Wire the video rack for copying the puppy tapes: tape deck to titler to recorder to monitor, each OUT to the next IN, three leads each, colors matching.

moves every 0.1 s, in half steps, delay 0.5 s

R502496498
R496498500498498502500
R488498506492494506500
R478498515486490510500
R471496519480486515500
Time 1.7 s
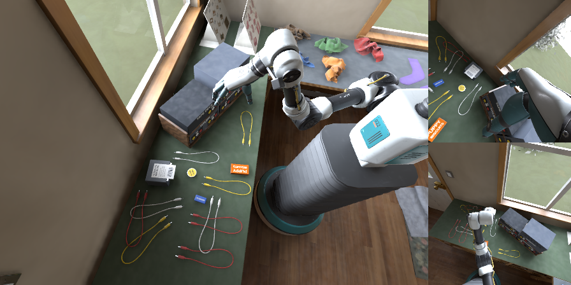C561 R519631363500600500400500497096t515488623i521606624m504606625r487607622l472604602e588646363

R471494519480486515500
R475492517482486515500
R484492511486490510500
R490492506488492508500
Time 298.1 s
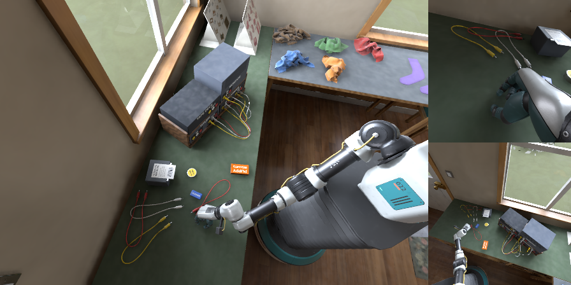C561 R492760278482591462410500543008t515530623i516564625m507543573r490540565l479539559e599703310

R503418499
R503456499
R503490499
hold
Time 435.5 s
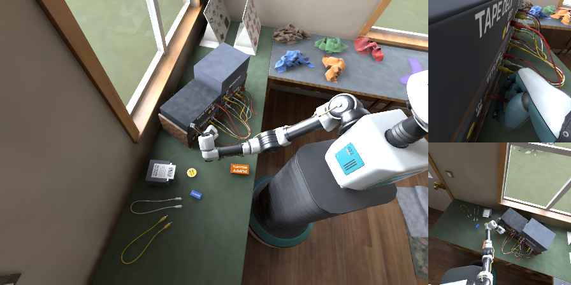C561 R492752403464589529562500578001t517535606i519556607m507545563r490543556l478542551e573706365

R487494507m500500499r500501499l500500499
R487492507500504500500t506526481
R485492509
R481490510500502502500
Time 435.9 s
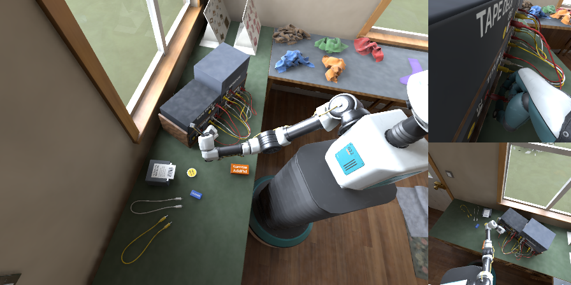C561 R492752403464589529563500578000t516536606i519557608m507545564r490542557l478542551e572706365

R482492512500502502500
hold
hold
hold
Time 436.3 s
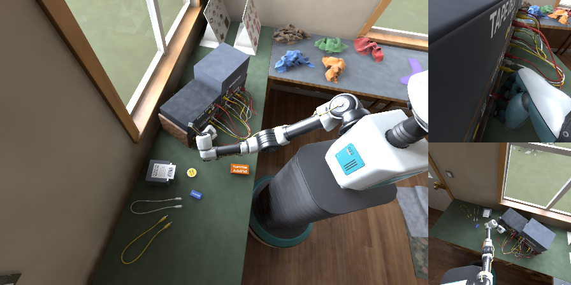C561 R490752404466589530565500576000t516537605i518557608m507545563r490543556l478542551e569703365

R495492505500496502500
R500492502500494502500
R506492501500492502500
R510492498
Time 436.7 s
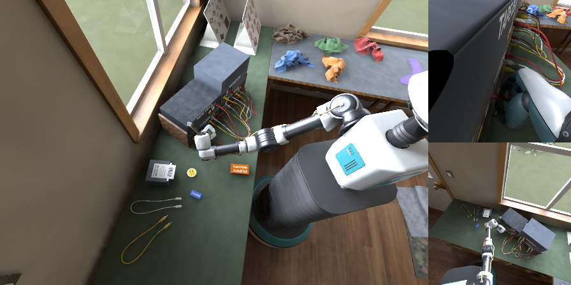C561 R489752405466589530566500575000t515537605i518558608m507545563r490543556l478542551e567701365

hold
hold
hold
Rt502515491i503485491
Rt499500500i500499500
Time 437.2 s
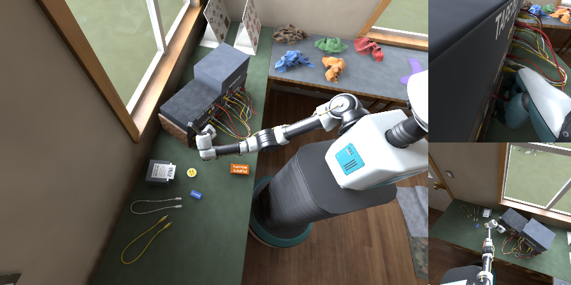C561 R489752405464589529563500577000t516537605i518557608m507545563r490543556l478542551e570704366

Rt500498500i500502500
Rt500496500i499504500
Rt501492500i499508499m500499503r500499502l500499501
Rt501492500i499508499m500500506r500500504l501497503
Rt501496500i500504500m500498507r500499504l501498505
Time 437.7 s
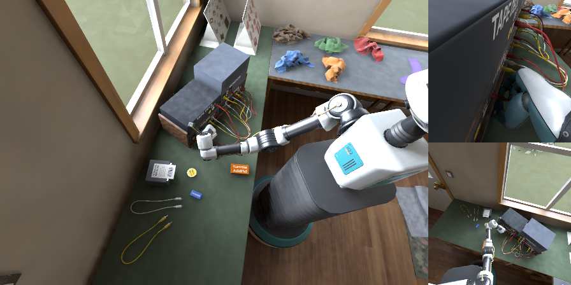C561 R490752404464589529563500578000t517537606i519557608m507545563r490543556l478542551e571705366

Ri500501500m500500506r500497504
Rt500502500m500500505r500497504
Rt500501500r500499504l500501503
Rm500500502r500501503
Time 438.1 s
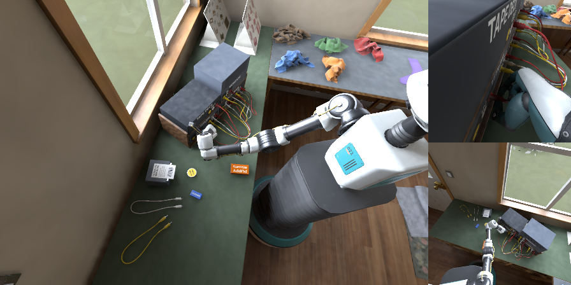C561 R490751404464589529563500578006t517531606i518561608m507544563r490543556l478541551e571705366

R504494497r500500502l500500502
R507486497m500500501r500500502
R511476492l501500501
R523456480500498500500l501500501
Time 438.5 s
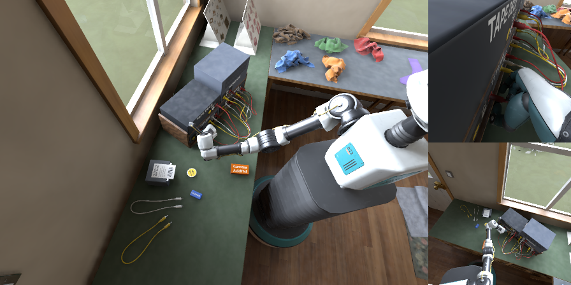C561 R490751405464589529563500578012t518527606i518566608m507543572r490540562l478539556e571705366

R541430460500494500500
R545418447500486498500
R527428448499474494500
R502446459499466494500
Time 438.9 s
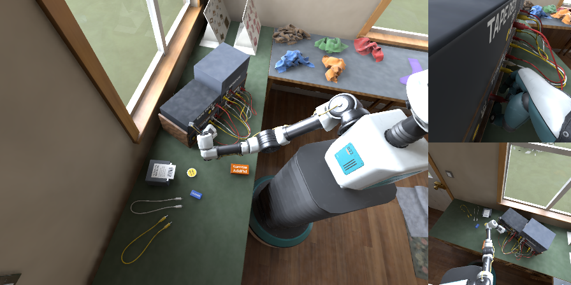C561 R490751404464589529563500578011t517528606i518566608m507543574r490540565l478540558e571705366

R489466472499466494500
R488476480499472496500
R493480485499480496500
R498484488500486498500
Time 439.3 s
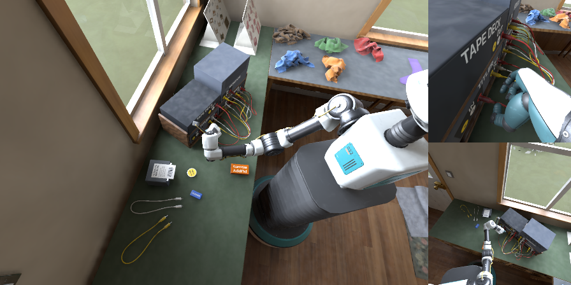C561 R496740398463589527560500580011t517528606i518566608m507543574r490540566l479539559e578710364

hold
hold
hold
B500501500
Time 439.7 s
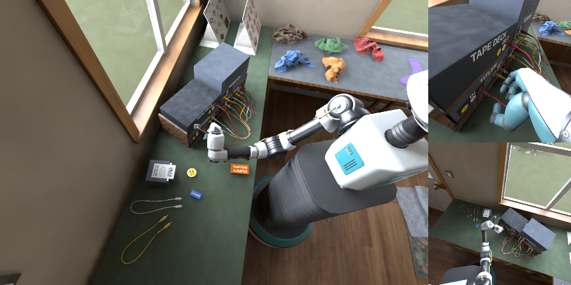C561 R495733392462591518541499591011t517528606i518566608m507543574r490540566l479539559e580712361

B504506504
B510517511
B517529519
B524541526
B529549531
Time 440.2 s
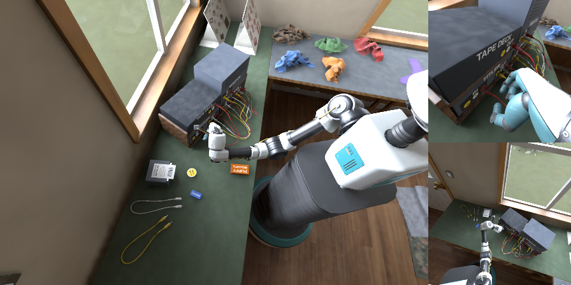C561 R495731390462591516536499593011t517528606i518566608m507543574r490540566l479539559e581712360

B531555534
B532557536
B531555535
B529551533
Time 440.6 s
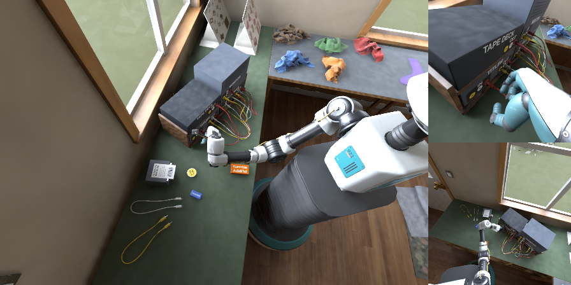C561 R492731381461591514533500594011t517528606i518566608m507543574r490540566l479539559e578712351

B524543528
B520534522
B513521514
hold
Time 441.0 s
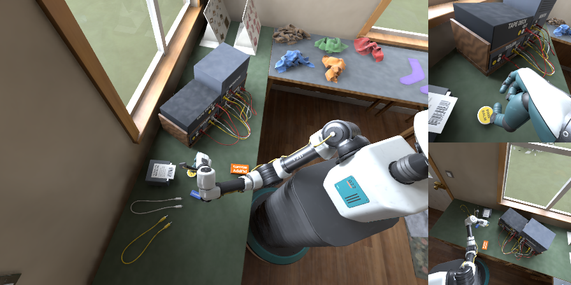C561 R479731341460591511524499597011t517528606i518566608m507543574r490540566l479539559e568712321

hold
hold
hold
hold
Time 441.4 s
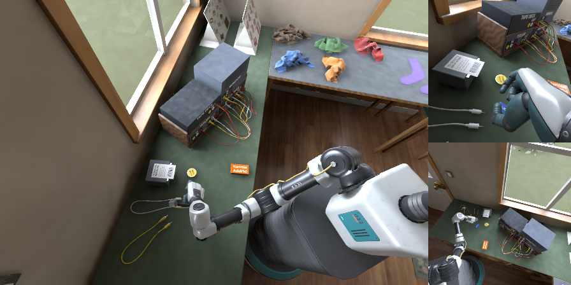C561 R472731307459591508516499599011t517528606i518566608m507543574r490540566l479539559e562712296

hold
hold
hold
hold
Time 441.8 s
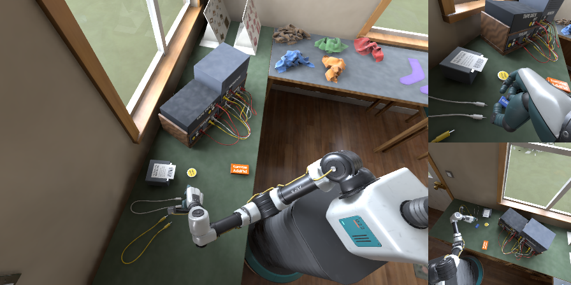C561 R472731304459591507515499599011t517528606i518566608m507543574r490540566l479539559e562713293

hold
hold
R502504494500492496500
R502514490498484492500
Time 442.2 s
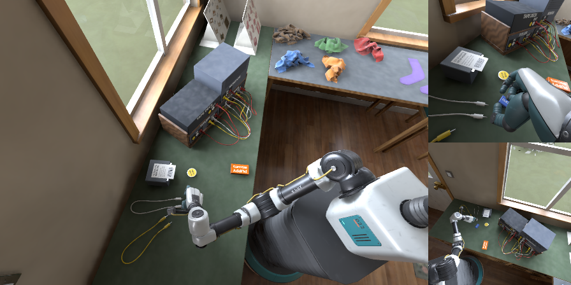C561 R471731303459591507515499599011t517528606i518566608m507543574r490540566l479539559e561712292

R504528486498476486500
R502538486498472484500
R502556488498476486500
R502566494
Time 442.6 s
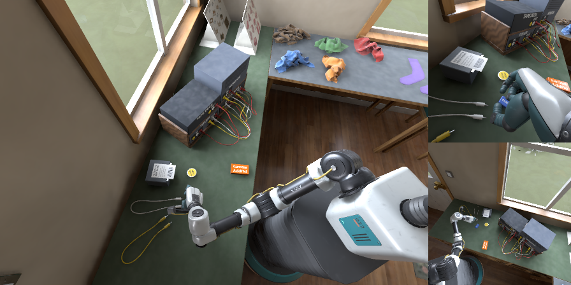C561 R471731303459591507515499599011t517528606i518566608m507543574r490540566l479539559e561712292

R504560498
R504540500500498500500
R504520498
hold
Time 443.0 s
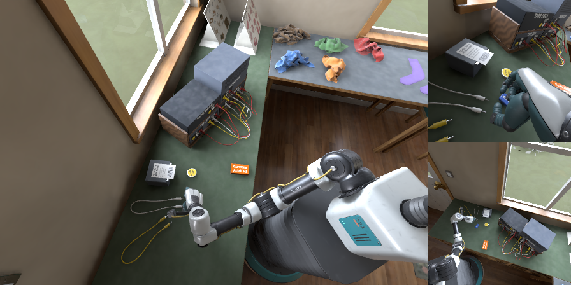C561 R472736301466594501502499600011t517528606i518566608m507543574r490540566l479539559e563713293

hold
hold
R476506499t500502499i500498499
R454518499500498500500t500505498i500495498m500500498r500500498l500500499
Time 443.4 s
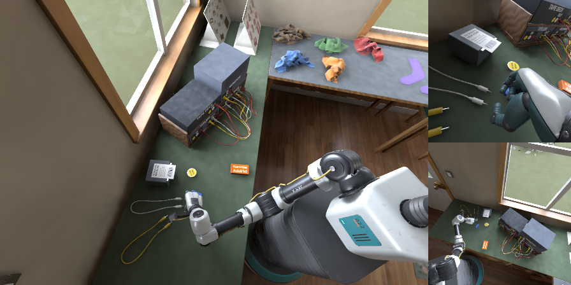C561 R472748300469595499496500600011t517528606i518566608m507543574r490540566l479539559e565715294

R444528498500496502500t500502499i500498499m499500500r500500499l500499500
R456532497500494502500t501505499i501495499m500500498r500500498l500500499
R472532497500494502500t500498501i500502501m500500501r500500501l500500501
R484532498
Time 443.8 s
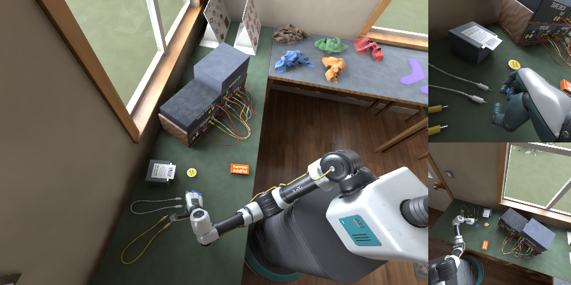C561 R472749300469595499495500600011t517528606i518566608m507543574r490540566l479539559e566715294

R494532500500496500500
R498530500
R502524500
R502516498
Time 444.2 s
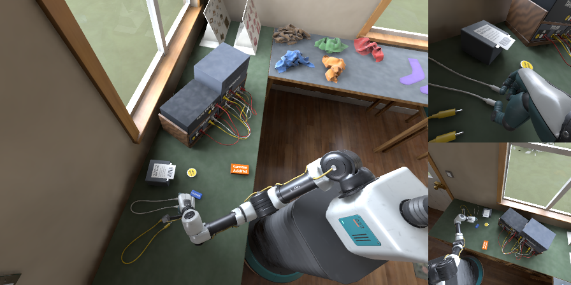C561 R462755300469595498492500600005t518533605i518561606m506543573r490540565l479539558e559710293

R504510498
R504512500i499500501
R504512500
Ri499502502
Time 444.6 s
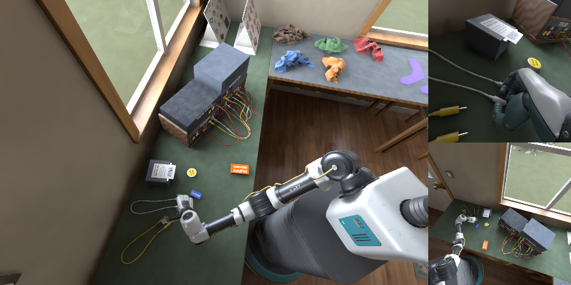C561 R460762300469595497490500600009t518530606i518564607m506543574r490540566l478539559e556709293

hold
R502502502
Rt500500501
Rt500504501i501495501
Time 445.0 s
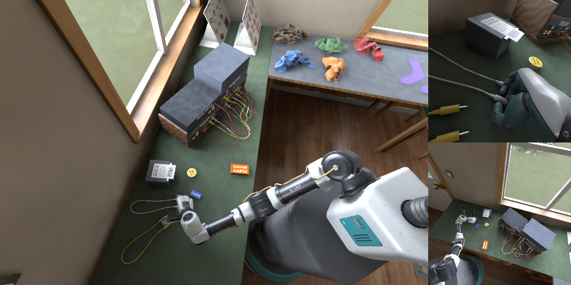C561 R460763300468595498490499600008t518530606i518562606m506543574r490540566l478539559e556708292

Ri501495500
Rt500505500i501495500
Ri500495500
Ri500495500
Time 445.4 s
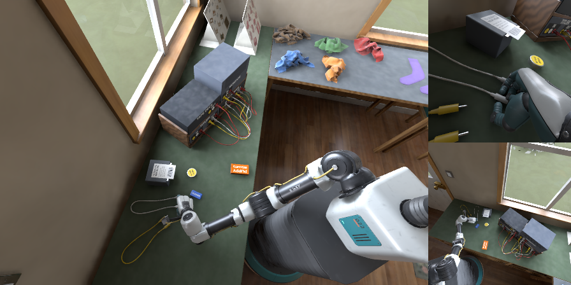C561 R460765300469595497490500600009t518530606i518564608m506543574r490540566l478539560e556708292

Rt500499499i500497498
Rt501506496i502493495m500500498r500500498l500500498
Rt501512493i502489492m500500497r500500497l501500497
Rt501514493i502488493m500500497
